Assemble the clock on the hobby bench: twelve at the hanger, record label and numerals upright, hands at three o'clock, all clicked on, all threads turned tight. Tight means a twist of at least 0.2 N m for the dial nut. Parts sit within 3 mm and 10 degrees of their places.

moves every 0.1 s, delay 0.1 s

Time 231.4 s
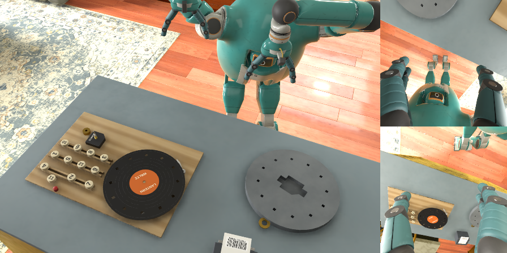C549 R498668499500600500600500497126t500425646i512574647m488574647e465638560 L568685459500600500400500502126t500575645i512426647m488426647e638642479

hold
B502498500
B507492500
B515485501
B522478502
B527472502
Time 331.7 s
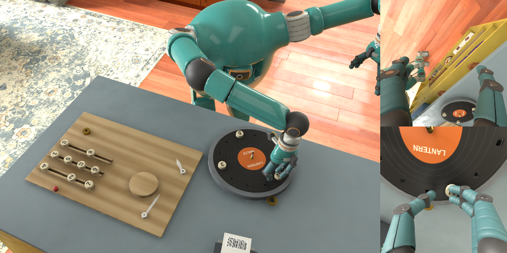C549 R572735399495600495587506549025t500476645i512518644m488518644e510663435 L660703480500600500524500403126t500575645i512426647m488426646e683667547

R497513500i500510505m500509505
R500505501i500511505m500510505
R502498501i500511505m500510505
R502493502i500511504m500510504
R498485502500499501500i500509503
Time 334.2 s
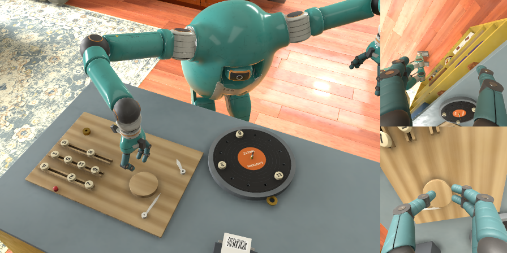C549 R456726404500600498553501585030t500476645i512523647m488523647e426667471 L660703479500600500524500403126t500575645i512426647m488426646e683667547

R437500503501493500500
R441502503501493501500
R450504502500492501500
R464509501500493500500
R480516501500496500500
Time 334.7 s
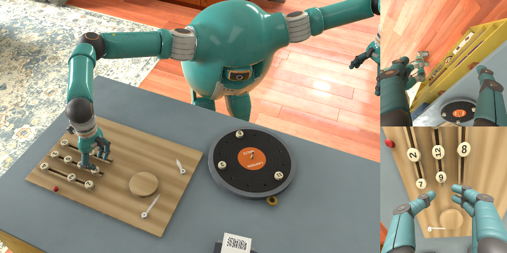C549 R426727405501600499542500591030t500476645i512523647m488523647e420670480 L660703479500600500524500403126t500575645i512426647m488426646e683667547

R492517500500498501500
R498513500
R500507499
hold
R501500500
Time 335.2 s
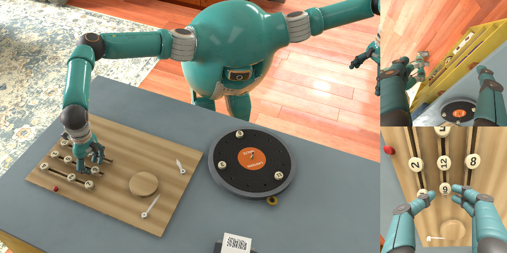C549 R422734405500600500539500592030t500476645i512523647m488523647e420671480 L660703479500600500524500403126t500575645i512426647m488426646e683667546

hold
hold
R500505501
R501509501
R501512501
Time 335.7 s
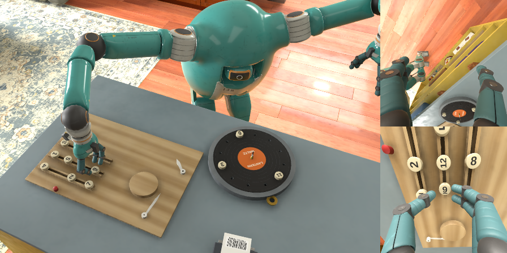C549 R422735405500600500539500592030t500476645i512523647m488523647e420671480 L660703479500600500524500403126t500575645i512426647m488426646e683667546

R501512500
R500509500
R500505500
R500502500
hold
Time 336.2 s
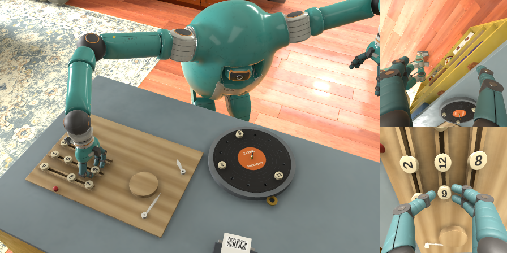C549 R423739405500600500539500592030t500476645i512523647m488523647e420671480 L660703479500600500524500403126t500575645i512426647m488426646e683667546

hold
R500501500t500504500i500495500m500495500
R500502500
Rt500504500i500495500m500495500
Rt500504500i500495500m500495500
Rt500504500i500499500m500495500
R500499500t500501499i500498499m500499499
